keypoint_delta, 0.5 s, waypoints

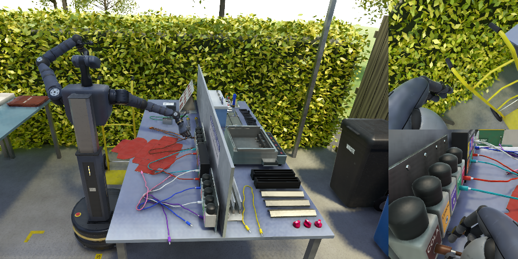R 13 1005 1861, 61 79 1, 2 0 -100, 5, tips 12 35 122, 17 66 126, 7 45 63, -10 43 56, -22 42 51. L -900 492 2195, 0 100 0, 6 0 -100, 96, tips 15 12 123, 21 -106 124, 4 -106 125, -13 -107 122, -28 -104 102. Base. Camera 1081, 2 45 89, 100 -4 0

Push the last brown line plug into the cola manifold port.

R460511429492499530502499522t502494502i498499500m499500507r500498504l500498504 L499500500500500499500500499 B500500500
